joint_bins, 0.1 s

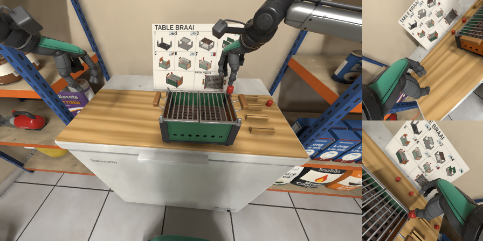R joints 113 39 -92 92 75 -68 40, 615 -106 165, 1 -4 -100, 96 26 0, 44, tips 15 17 125, 24 76 125, 6 76 125, -10 40 66, -22 39 59. L joints 143 82 -114 113 92 -69 16, 494 326 195, -1 0 -100, -96 27 1, 36, tips 15 -21 125, 24 -72 125, 6 -73 126, -10 -40 66, -22 -39 60. Torso joints 204. Base. Head 5 36. Camera 158 9 403, 70 8 -71, 9 -100 -2

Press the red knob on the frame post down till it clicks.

128 126 130 125 128 127 127 136 128 128 128 128 128 128 128 128 128 128 128 128 128 128 128 128 128 128 128 128 128 128 96 128 128 128 128 128 128 128 128 128 128 128 128 128 128 128 128 128 128 128 128 128
